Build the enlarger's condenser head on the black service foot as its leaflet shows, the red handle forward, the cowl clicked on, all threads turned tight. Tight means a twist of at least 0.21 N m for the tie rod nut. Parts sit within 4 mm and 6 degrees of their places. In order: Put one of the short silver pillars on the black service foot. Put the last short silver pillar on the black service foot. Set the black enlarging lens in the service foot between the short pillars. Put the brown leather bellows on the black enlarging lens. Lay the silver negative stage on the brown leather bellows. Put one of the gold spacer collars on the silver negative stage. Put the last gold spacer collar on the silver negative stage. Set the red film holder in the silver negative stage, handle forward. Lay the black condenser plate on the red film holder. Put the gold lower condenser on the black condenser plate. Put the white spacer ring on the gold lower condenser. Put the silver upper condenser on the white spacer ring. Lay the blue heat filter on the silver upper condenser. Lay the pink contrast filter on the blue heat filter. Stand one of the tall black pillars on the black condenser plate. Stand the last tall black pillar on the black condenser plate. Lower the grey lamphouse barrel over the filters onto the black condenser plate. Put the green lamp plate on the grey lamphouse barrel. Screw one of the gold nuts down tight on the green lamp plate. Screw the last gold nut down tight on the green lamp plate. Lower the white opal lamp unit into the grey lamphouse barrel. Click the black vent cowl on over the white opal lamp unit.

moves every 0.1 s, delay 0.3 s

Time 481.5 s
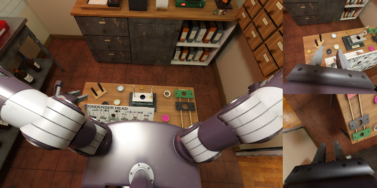C562 R643656324500600500405500531029e596559294 L416653331529572563590500457044e419546284 E503563

B486495500
B472490500
B460486500
B452483499
B448482499
B449482500
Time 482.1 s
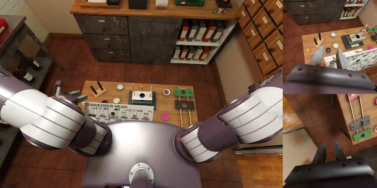C563 R644656323500600499405500531029e597559288 L417654329530572562590500457044e421546278 E503563

B455484500
B466488500
B480493500
hold
hold
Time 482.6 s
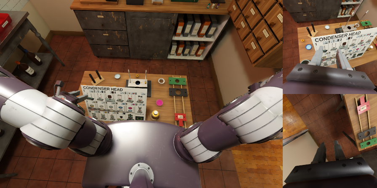C562 R643656325500600500405499531029e595559295 L416653331529572563590501457044e419546286 E503563

hold
hold
hold
hold
hold
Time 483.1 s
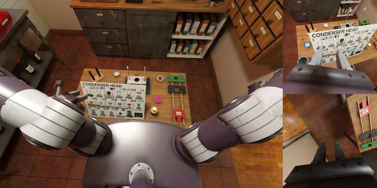C562 R644656324500600500405500531029e596559293 L417654330530572563590500457044e420546283 E503563

hold
hold
hold
L490507496500499500496
L480516492
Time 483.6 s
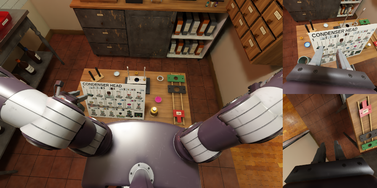C562 R643656324500600500405500531029e596559294 L416653331529572563590500457044e419546284 E503563

L471524489500498500500
L466529487500497500500
L465533488500496500500
L467536488500496501500
L471538489500496501500
